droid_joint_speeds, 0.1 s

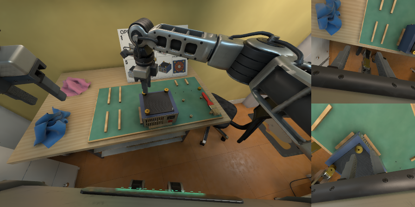R joints 87 1 -85 74 -94 94 -6, 455 58 144, 0 0 -100, 98 -20 0, 32. L joints 102 82 -70 140 107 -106 -107, 280 293 260, 16 3 -99, 23 -97 0, 61. Torso joints 451. Base. Head 3 51. Camera 115 4 458, 63 3 -78, 5 -100 0

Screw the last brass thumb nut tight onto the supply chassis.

[0.01, 0.36, 0.01, -0.01, 0.08, 0.04, -1.09, 0.71, 0.00, 0.01, 0.00, 0.00, 0.00, 0.00, -0.01, 0.45, 0.000, 0.000, 0.000, 0.00, 0.00, 0.00]
